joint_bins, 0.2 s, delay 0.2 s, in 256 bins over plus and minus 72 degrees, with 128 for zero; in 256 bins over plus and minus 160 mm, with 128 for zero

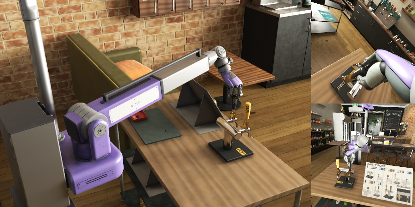R joints -8 96 280 -37 -95 88, 830 5 1056, 1 1 -100, 13 -99 -1, 19, tips 13 30 121, 24 63 123, 6 64 122, -8 28 64, -17 31 57. Torso joints 681. Base. Camera -367 -1189 1886, 46 76 -46, 84 -54 -4

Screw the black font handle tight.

128 128 136 129 123 136 11 128 128 128 128 128 128 128 128 128 128 128 128 128 128 128 128 128 128 128
